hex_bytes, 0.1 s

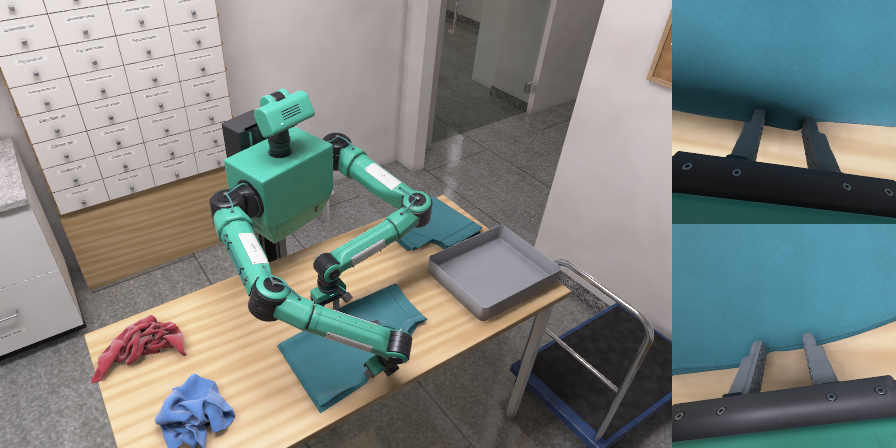R 101 1348 1003, -26 91 33, 78 0 62, 40. L -38 1351 1236, 1 100 0, -85 1 -52, 40. Base. Camera 1369, -1 62 79, 100 1 0

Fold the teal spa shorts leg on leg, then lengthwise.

7FF7FD805800800800A27800800800800800800A20800800800
